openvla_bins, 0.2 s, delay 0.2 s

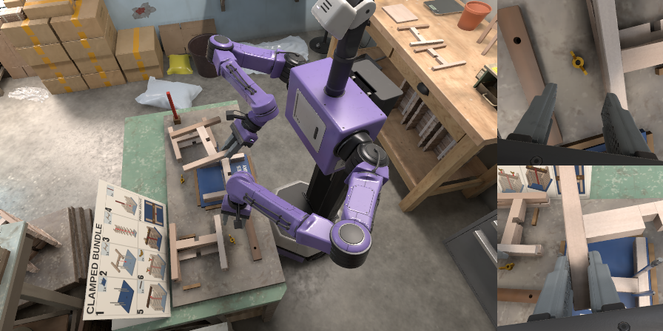R -76 -50 981, -61 65 45, -41 -75 52, 21. L -51 201 977, -14 68 72, -98 -22 2, 50. Base. Camera 1042, -2 -56 -83

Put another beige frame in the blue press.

136 137 129 128 134 136 1 121 152 113 141 121 103 137 128 128 128
